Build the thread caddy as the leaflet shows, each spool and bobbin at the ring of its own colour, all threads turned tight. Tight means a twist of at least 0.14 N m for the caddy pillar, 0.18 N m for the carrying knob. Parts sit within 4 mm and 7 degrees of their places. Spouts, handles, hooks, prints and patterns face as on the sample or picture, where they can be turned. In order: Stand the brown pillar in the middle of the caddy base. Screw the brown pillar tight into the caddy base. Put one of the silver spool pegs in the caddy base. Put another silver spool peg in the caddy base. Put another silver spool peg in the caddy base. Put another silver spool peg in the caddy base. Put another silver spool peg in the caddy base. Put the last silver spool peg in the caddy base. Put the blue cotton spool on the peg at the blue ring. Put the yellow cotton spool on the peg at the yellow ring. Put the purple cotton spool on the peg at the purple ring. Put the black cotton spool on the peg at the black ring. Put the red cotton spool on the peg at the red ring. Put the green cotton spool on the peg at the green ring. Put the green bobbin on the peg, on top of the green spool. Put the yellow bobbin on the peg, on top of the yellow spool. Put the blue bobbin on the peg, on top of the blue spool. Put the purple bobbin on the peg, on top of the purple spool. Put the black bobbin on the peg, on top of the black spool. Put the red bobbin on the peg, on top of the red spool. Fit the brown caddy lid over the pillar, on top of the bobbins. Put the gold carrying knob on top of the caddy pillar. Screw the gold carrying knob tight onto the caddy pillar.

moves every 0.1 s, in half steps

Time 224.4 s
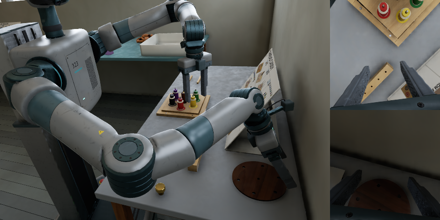C530 R577635375548587490480500402106e473579336 L520612460500600500585500552070e509534544

R504530506500496500500
R506542506500494500500
R504542506
R499536502
R492528504
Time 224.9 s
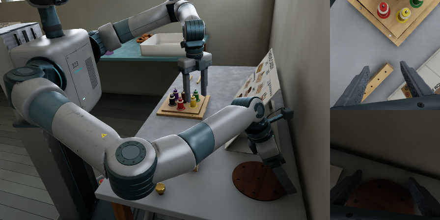C530 R578642376549587491482500402106e473583337 L520612460500600500585500552070e509534544

R484518503
R477506504
R466500505
R457498508
R450498509
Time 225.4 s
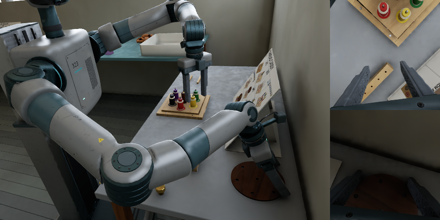C530 R574644377549587491482500402106e470584335 L520612460500600500585500552070e509534544

R447500511
R445500510
R447500511
R450498509
R454494509
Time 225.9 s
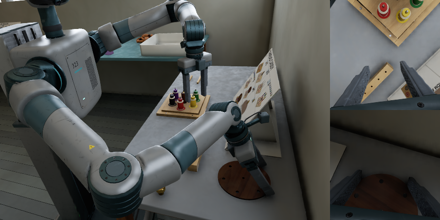C530 R564645379549587491482500402106e465586330 L520612460500600500585500552070e509534544

R471480504e493488489
R487464500501502503500
R498458493504512506500
R499462485509522512500 L501500498
R493476478511532517500 L502506482
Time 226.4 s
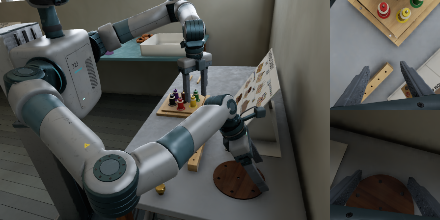C530 R560639378546588491478501403106e465582328 L520612460500600500585500552070e509534544

R489484472514536520500 L505512462
R487488472513540522500 L511522428
R486490469515542523464 L517528402e519520394
R485490471515542523500 L520536380e518526375
R485490471515542523500 L522540370e513530364
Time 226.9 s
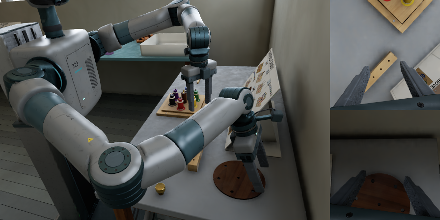C530 R558637372530595489452506413073e468580331 L523616446499600500585500552070e512537529

R486488474515542523500 L523542366
R486488474513542522500 L523542366
R486488474513542522500 L523542366
R485488476513542522500 L523542368
R485488476513540522500 L521542378
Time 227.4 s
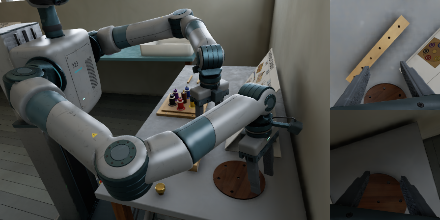C530 R556635366512599494427505431070e471578334 L528625418499600501585501552070e511545501

R487488478514538520500 L517542394
R489488483511530517500 L512542426
R491490488509522512500 L508542456
R496494494504512508500 L504530482
hold
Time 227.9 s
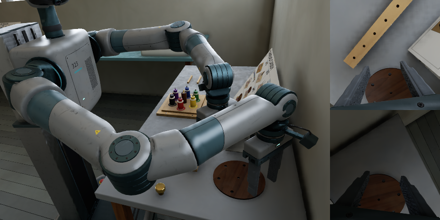C530 R554634362500600500415501448070e473577336 L530634403499600500585500552070e508553484

R497496501
hold
hold
hold
R502512501 L503510499
